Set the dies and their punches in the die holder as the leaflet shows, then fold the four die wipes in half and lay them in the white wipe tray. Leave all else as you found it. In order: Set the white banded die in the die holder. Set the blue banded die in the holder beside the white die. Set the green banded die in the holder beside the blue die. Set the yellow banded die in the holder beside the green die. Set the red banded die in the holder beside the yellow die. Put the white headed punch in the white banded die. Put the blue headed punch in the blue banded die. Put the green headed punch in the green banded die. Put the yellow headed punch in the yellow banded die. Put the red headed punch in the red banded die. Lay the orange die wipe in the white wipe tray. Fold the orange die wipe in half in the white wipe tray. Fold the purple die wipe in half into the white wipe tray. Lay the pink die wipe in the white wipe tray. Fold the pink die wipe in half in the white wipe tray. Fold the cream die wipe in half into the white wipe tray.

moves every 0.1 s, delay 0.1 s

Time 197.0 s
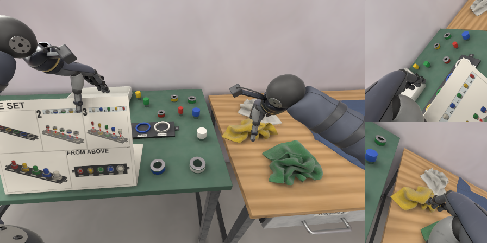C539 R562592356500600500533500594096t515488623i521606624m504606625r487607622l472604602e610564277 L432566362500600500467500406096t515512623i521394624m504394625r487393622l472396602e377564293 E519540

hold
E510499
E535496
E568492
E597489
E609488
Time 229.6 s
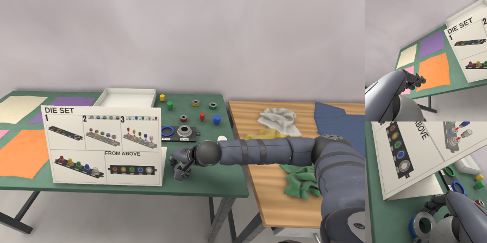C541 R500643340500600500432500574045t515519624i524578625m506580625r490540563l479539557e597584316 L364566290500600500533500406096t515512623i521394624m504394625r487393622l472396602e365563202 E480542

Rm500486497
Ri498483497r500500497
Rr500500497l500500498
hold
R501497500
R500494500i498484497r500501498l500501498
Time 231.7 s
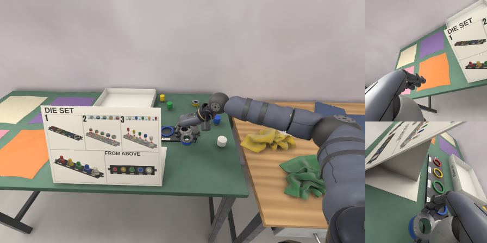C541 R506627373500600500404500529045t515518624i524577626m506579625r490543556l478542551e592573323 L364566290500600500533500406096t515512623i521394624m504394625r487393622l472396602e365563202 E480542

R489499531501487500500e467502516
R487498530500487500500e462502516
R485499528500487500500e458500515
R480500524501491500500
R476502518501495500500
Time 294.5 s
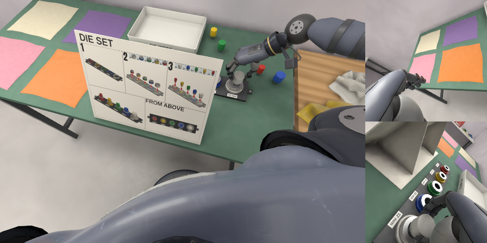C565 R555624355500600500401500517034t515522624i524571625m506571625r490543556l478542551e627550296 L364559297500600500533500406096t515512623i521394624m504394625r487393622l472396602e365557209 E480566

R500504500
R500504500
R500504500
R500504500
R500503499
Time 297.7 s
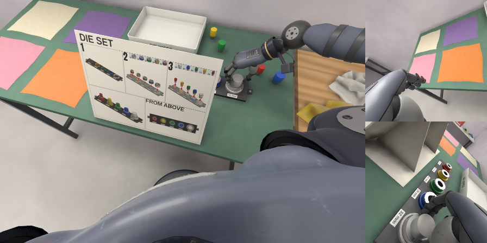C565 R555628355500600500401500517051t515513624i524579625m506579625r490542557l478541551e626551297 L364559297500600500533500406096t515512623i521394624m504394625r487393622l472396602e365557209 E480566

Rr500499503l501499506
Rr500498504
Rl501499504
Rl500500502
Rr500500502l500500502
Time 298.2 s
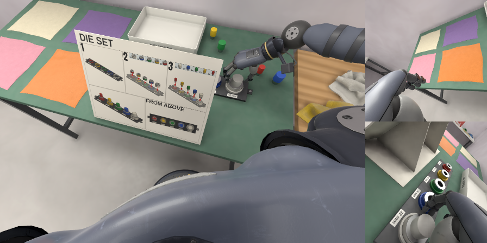C565 R555628355500600500401500517058t515510624i524583625m506583625r490539564l479539559e626551297 L364559297500600500533500406096t515512623i521394624m504394625r487393622l472396602e365557209 E480566

hold
Rr500501501
R500499500r500501501
R500497500
R500492500
R500486500
R502481500
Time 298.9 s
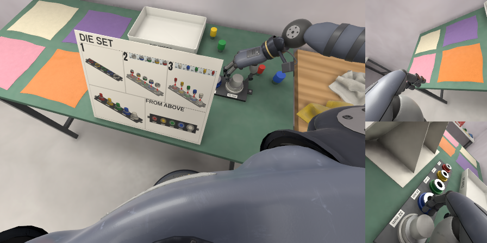C565 R555625355500600500401500517058t515510624i524583625m506583625r490540566l478539560e627550296 L364559297500600500533500406096t515512623i521394624m504394625r487393622l472396602e365557209 E480566

R506478500
R517482503500502500500
R528489505500503500500
R534495506500504500500
R536499506500504500500
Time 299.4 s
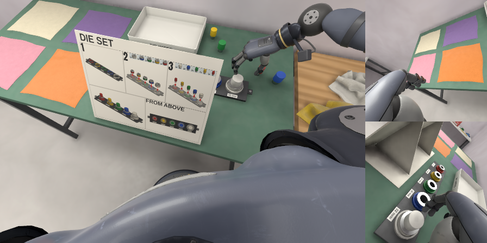C565 R564616356500600500402500520058t515510624i524583625m506583625r490540566l478539560e629545290 L364559297500600500533500406096t515512623i521394624m504394625r487393622l472396602e365557209 E480566

R536501506500503500500
R536501506500503500500
R536501506500504500500
R536501506500504500500
R536501506500503499500
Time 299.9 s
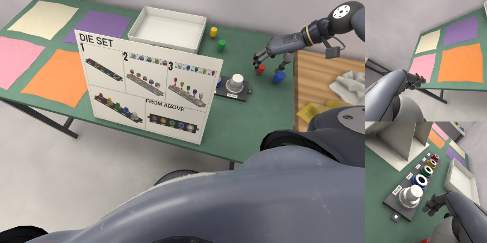C565 R584617359500600501404499527058t515510624i524583625m506583625r490540566l478539560e631542285 L364559297500600500533500406096t515512623i521394624m504394625r487393622l472396602e365557209 E480566

R535502506499503499500
R532509506500503500500
R527517505500503500500
R516522503
R506525501
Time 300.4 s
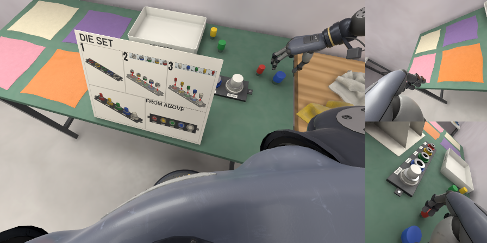C565 R601622362500600500405500532058t515510624i524583625m506583625r490540566l478539560e630543287 L364559297500600500533500406096t515512623i521394624m504394625r487393622l472396602e365557209 E480566

R501522500
R500517500
R500511500
R499507499
hold
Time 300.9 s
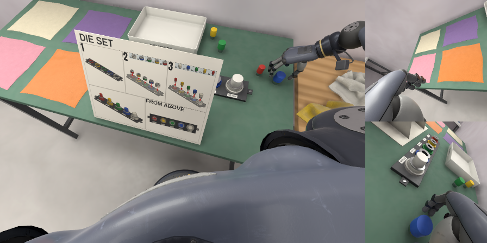C565 R602632362500600500405500532058t515510624i524583625m506583625r490540566l478539560e629546289 L364559297500600500533500406096t515512623i521394624m504394625r487393622l472396602e365557209 E480566

R500501500
hold
hold
R500499499t500503500i500498500m500498500
Rt500506500i500497500r500500499l501500499
Rt500504500i500497500m500497500r501500500
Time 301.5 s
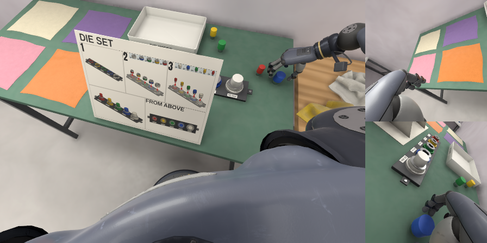C565 R602632362500600500405500532055t515512624i524582625m506582625r490540566l479539560e629546289 L364559297500600500533500406096t515512623i521394624m504394625r487393622l472396602e365557209 E480566

Rt500505500i500495500m500495500r500500501
Rt500504500i500495500m500495500r500500501
Rt500504500i500495500m500495500
Rt500504500i500495500m500495500
Rt500504500i500495500m500495500
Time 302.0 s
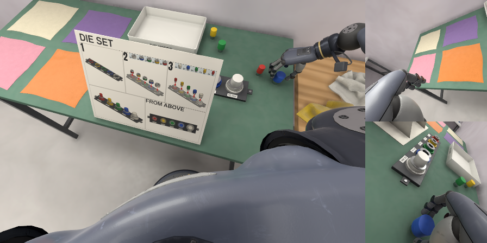C565 R602632362500600500405500532042t515518624i524575625m506575625r490540566l479539559e629546289 L364559297500600500533500406096t515512623i521394624m504394625r487393622l472396602e365557209 E480566

Rt500504500i500495500m500495500
Rt500504500i500495500m500495500
Rt500504500i500499500m500495500
Rt500504500m501500500
Ri499497499m500498499r500500499
Rt500512497i499492498m500493497r500500497l500500499
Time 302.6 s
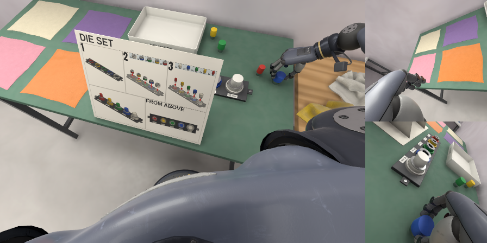C565 R602632362500600500405500532033t515523625i524571626m506571626r490540566l479539559e629546289 L364559297500600500533500406096t515512623i521394624m504394625r487393622l472396602e365557209 E480566

Rt501519495i499487497m500488496l500500497
Rt502522494i499487497m500488496r500500497
Ri498487497m500488496r500500497
Rr500500497l501501498
Rr500500497l501501498
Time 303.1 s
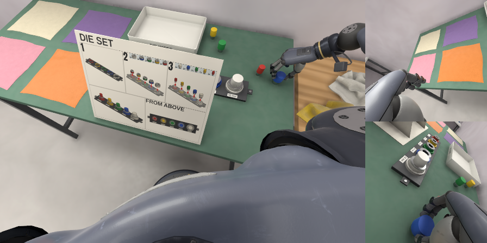C565 R602632362500600500405500532030t515524624i524569625m506569625r490540562l479540556e630546289 L364559297500600500533500406096t515512623i521394624m504394625r487393622l472396602e365557209 E480566

Rt502522493r500500497l500501498
hold
R501498500r500501497l500500498
R501494499
R500487500
R499480500t502522494r499501499l500501498
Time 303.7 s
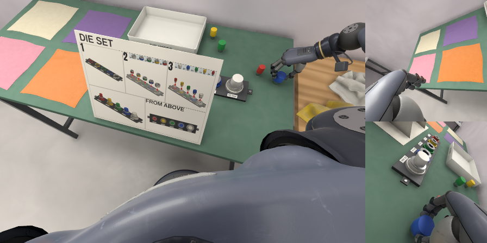C565 R602631362500600500405500532030t515524624i524569625m506569625r491541558l479540553e630545288 L364559297500600500533500406096t515512623i521394624m504394625r487393622l472396602e365557209 E480566

R499473499
R499468499
R494466500r500501499
R489467502
R478477504500498500500
